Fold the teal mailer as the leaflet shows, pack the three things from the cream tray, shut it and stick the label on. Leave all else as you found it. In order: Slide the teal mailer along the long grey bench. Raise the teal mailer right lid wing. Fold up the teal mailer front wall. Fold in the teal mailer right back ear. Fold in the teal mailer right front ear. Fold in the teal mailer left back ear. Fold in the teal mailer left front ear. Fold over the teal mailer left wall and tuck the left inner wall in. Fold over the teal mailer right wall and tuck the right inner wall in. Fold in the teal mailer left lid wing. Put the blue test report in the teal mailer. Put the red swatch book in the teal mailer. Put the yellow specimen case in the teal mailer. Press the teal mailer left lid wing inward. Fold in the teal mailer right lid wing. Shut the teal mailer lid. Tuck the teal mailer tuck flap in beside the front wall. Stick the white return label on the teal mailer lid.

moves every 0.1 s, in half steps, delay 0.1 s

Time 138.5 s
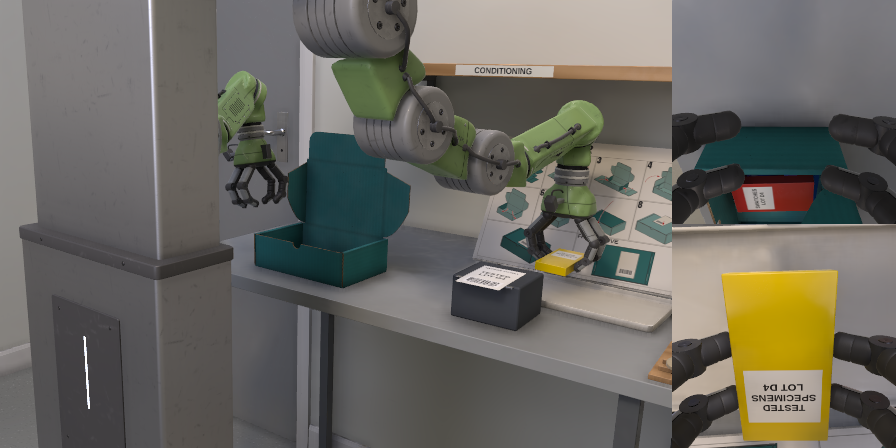C513 R604589557500600500423500564053t519465640i518534636m482534636r482465636e548537504 L456581623514598489562500578049t518533631i518467631m482468631r482532632e431537557

R393472508
R383492506499498502500
R381496505
R381498505499498502500
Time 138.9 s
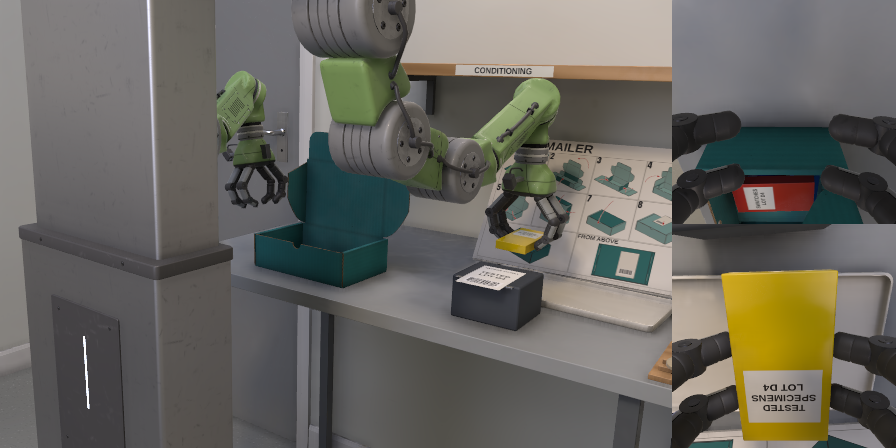C513 R584582560500600500422500563053t519465640i518534636m482534636r482465636e536541502 L456581623515598488562500578049t518533631i518467631m482468631r482532632e431537557

R381496505
R381496505499498502500
R381496505
R381496505499498502500t500508498i500489498m500489499r500513497
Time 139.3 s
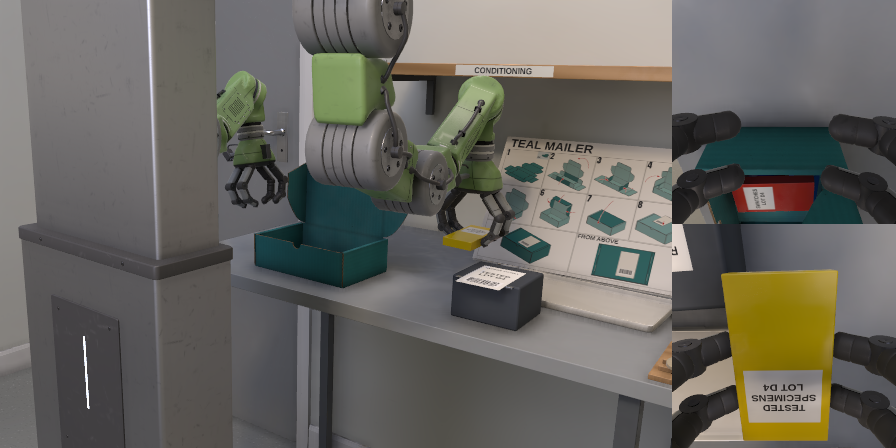C513 R560581561501600500422500562053t519465640i518534636m482534636r482465636e523545498 L456581623515598488562500578049t518533631i518467631m482468631r482532632e431537557

R383496506
R384496512499498502500
R388496519
R397498539
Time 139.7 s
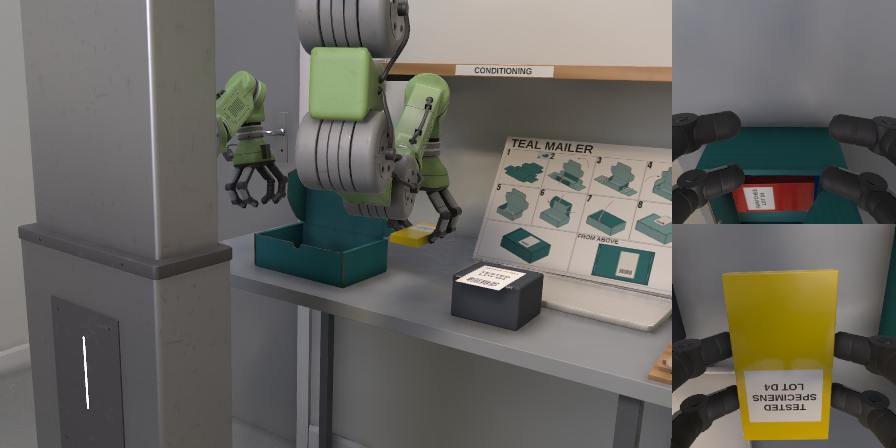C513 R536580563501600500421501561053t519465640i518534636m482535636r482466636e513546494 L456581623515598488562500578049t518533631i518467631m482468631r482532632e431537557

R403500557
R407498569502498501500
R409498570
R411500569
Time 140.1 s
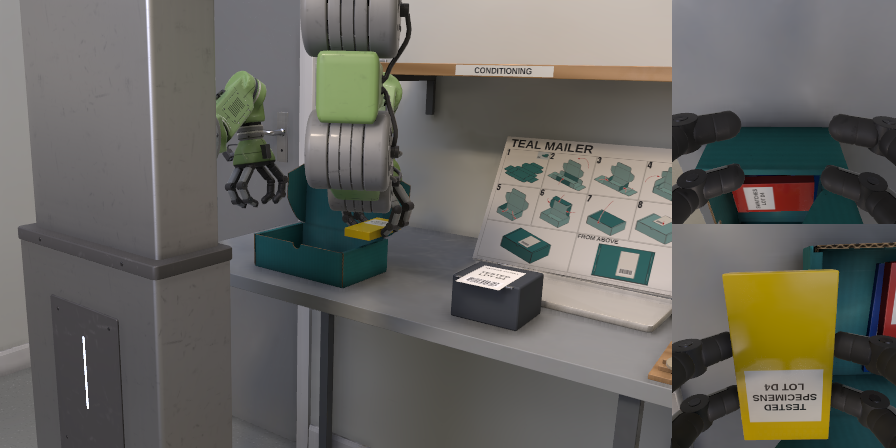C513 R515580574501600499421501561053t519465640i518534636m482535637r482466636e507545502 L456581623515598489562500578049t518533631i518467631m482468631r482532632e431537557

R418502566
R427508563
R439520559
R459544543
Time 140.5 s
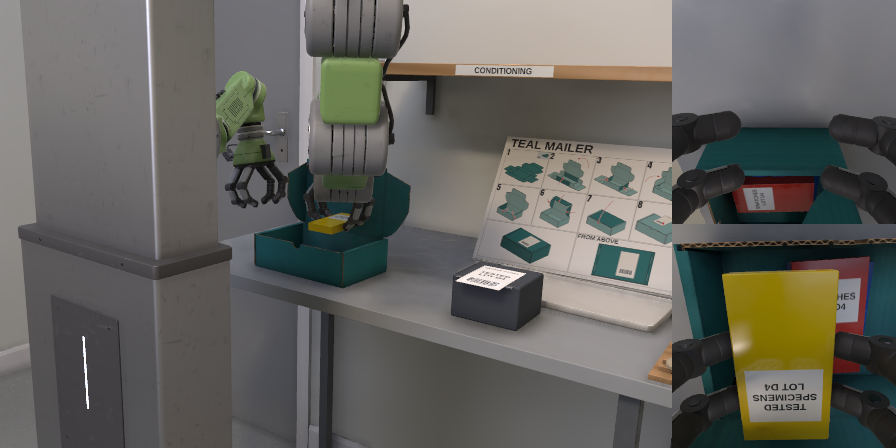C513 R498582588501600499420501560053t519465640i518534636m482535637r482466636e500544515 L456581623515598489562500578049t518533631i518467631m482468631r482532632e431537557

R480564525
R493572507
R500564500
R502550497
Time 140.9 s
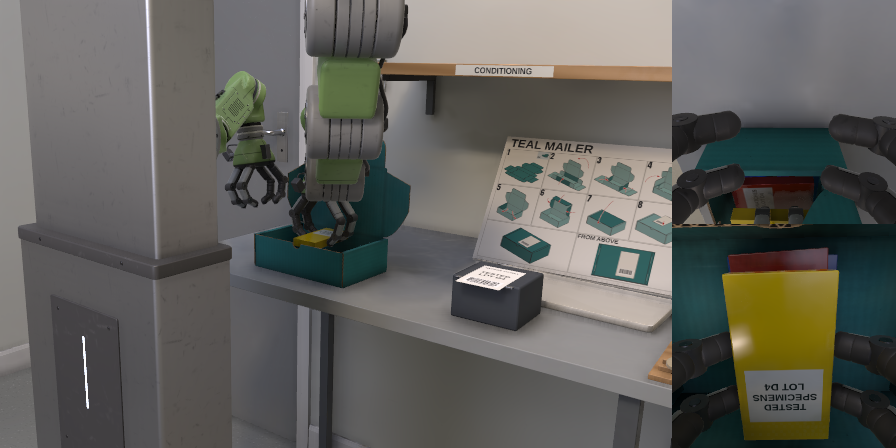C513 R492593595501600499420501560053t519465640i518534636m482535637r482466636e497545519 L456581623515598489562500578049t518533631i518467631m482468631r482532632e431537557

R504534498
R502516497
hold
R502514497
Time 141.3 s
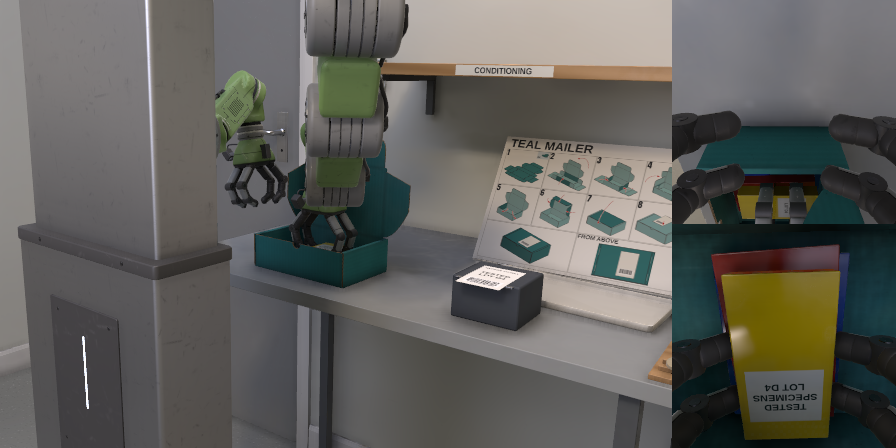C513 R492600595501600500420501561053t519466638i518535636m482535637r482466636e497547519 L456580623515598489562500578049t518533631i518467631m482468631r482532632e431537557

hold
hold
R503512495t500507499i500491498m500491498r500509499
R503510495t500502500i500497499m500497499r500503499
Rt500499501i500500501m500500501r500500501
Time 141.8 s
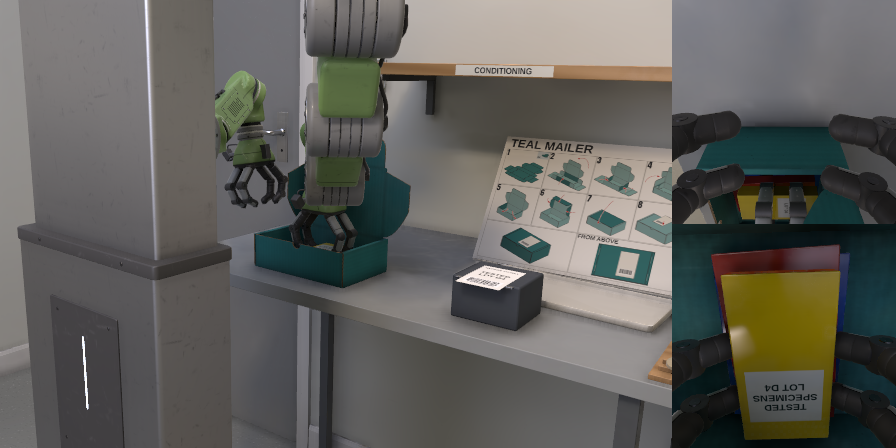C513 R492600595501600500420501561053t519465638i518535636m482535637r482466636e497547519 L456581623515598489562500578049t518533631i518467631m482468631r482532632e431537557

R503508495t500498502i500501502m500501502r500499502
R503506495t500499503i500502504m500502504r500498504
R503504495t500497505i500502505m500502505r500498505
R503496495t500493509i500505509m500506509r500495508
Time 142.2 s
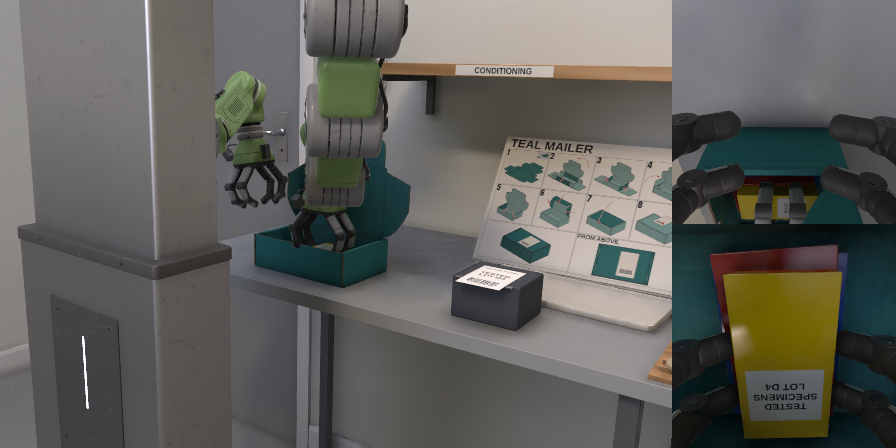C513 R492599595500600500420500561057t519465639i518537639m482536639r482463639e497547519 L456581623515598489562500578049t518533631i518467631m482468631r482532632e431537557

R504484493t500491509i500505507m500509509r500495507
R506450490t500489506i500504504m500506505r500496504
R512418481t500495501r500498501
R525414461m500499499
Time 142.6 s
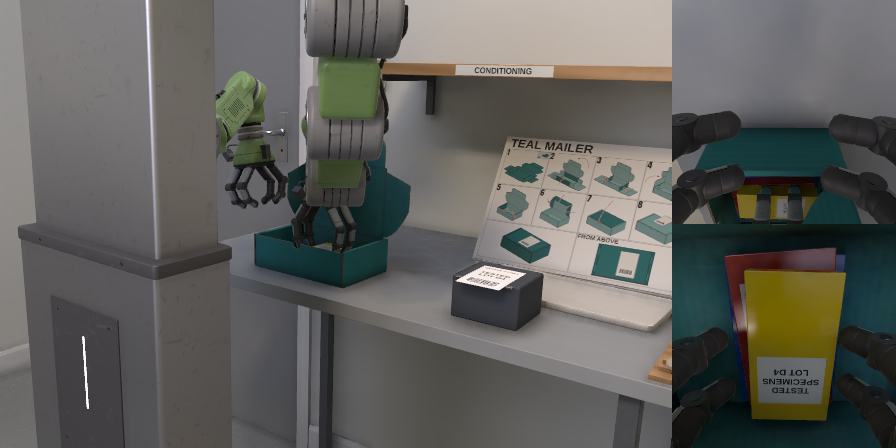C513 R492593594500600500420500560071t519456648i518543647m482545648r482457646e498547518 L456581624515598488562500578049t518533631i518467631m482468631r482532632e431537557

R535438441r500499500
R527466453
R513484480t500500499e506488490 Le501502503
hold
